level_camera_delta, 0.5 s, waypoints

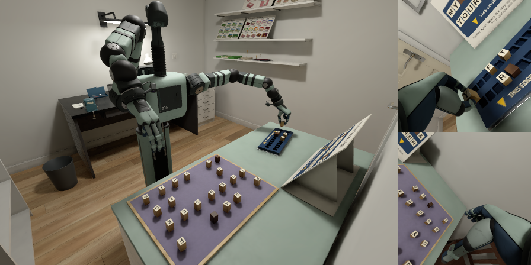R -136 258 468, 0 100 0, 66 0 -75, 81, tips 13 -10 103, 18 89 104, 3 90 105, -11 90 102. L 537 483 1095, 0 100 0, -82 0 58, 7, tips 13 -26 104, 13 -53 105, 6 -38 52, -9 -36 47. Base. Camera 561, 0 45 89, 100 1 0

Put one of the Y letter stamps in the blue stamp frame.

R500500500500500500500 L503526503500500500493t501484495i503515494m500501501r500500500 B500501500
